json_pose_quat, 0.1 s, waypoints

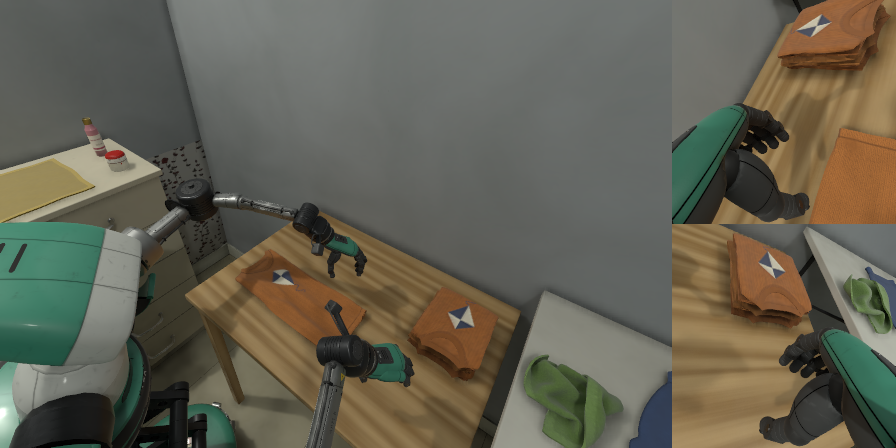R 632 -121 114, 3 6 -100, 100 -4 3, 61, tips 15 9 124, 21 85 125, 4 85 125, -13 86 122, -28 88 109. L 665 180 116, 1 -7 -100, -98 19 -2, 62, tips 15 -8 124, 21 -85 126, 4 -85 126, -13 -86 122, -27 -88 109. Base. Camera 406 -407 812, 28 73 -63, 94 -34 3
{"right": {"position": [0.632, -0.121, 0.114], "rotation": [0.010, -0.721, -0.693, -0.031], "gripper": 0.061, "thumb": [0.015, 0.009, 0.124], "index": [0.021, 0.085, 0.125], "middle": [0.004, 0.085, 0.125], "ring": [-0.013, 0.086, 0.122], "little": [-0.028, 0.088, 0.109]}, "left": {"position": [0.665, 0.180, 0.116], "rotation": [0.019, 0.636, -0.771, 0.028], "gripper": 0.062, "thumb": [0.015, -0.008, 0.124], "index": [0.021, -0.085, 0.126], "middle": [0.004, -0.085, 0.126], "ring": [-0.013, -0.086, 0.122], "little": [-0.027, -0.088, 0.109]}, "base": [0.000, 0.000, 0.000]}

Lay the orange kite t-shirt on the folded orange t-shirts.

{"right": {"position": [0.592, -0.046, 0.115], "rotation": [0.018, -0.732, -0.678, -0.060], "gripper": 0.062}, "left": {"position": [0.648, 0.199, 0.118], "rotation": [0.041, 0.547, -0.835, 0.054], "thumb": [0.015, -0.009, 0.124], "middle": [0.004, -0.084, 0.126]}}
